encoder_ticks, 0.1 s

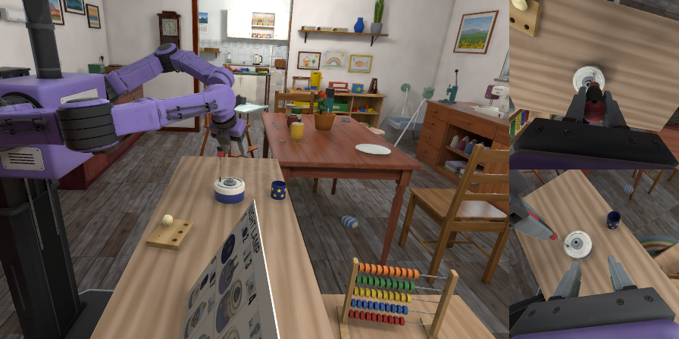R joints 99 28 86 86 88 68 -33, 578 22 1015, 19 53 -82, 94 -34 0, 50. L joints 124 37 58 97 88 94 -153, 514 162 995, 0 0 -100, -9 100 0, 31. Torso joints 716. Base. Camera 643 -925 1328, 0 93 -37, 100 2 5
3180,2365,3029,3025,3050,2817,1670,50,3462,2464,2711,3151,3050,3115,310,31,716,0,0,2048

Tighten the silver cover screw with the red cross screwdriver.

3178,2361,3029,3016,3052,2819,1665,50,3451,2463,2707,3152,3047,3100,198,21,715,0,0,2048
